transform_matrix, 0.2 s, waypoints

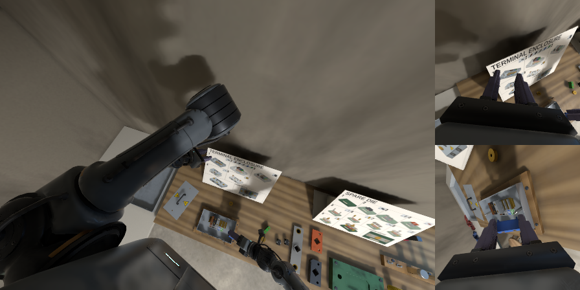R 173 -99 87, -5 69 -72, 2 -72 -69, 45. L 396 231 337, 61 -25 -75, -36 -93 1, 32. Base. Camera 210 35 1018, 35 24 -90, 57 -82 0
right matrix: 0.999 0.021 -0.045 0.173 0.047 -0.721 0.692 -0.099 -0.018 -0.693 -0.721 0.087; gripper: 0.045
left matrix: 0.701 -0.362 0.614 0.396 -0.265 -0.932 -0.247 0.231 0.662 0.011 -0.750 0.337; gripper: 0.032
base: 0.000 0.000 0.000

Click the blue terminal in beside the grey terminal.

right matrix: 0.915 -0.395 -0.083 0.174 -0.244 -0.706 0.665 -0.077 -0.321 -0.588 -0.742 0.096; gripper: 0.035
left matrix: 0.701 -0.363 0.613 0.396 -0.264 -0.932 -0.249 0.231 0.662 0.013 -0.749 0.337
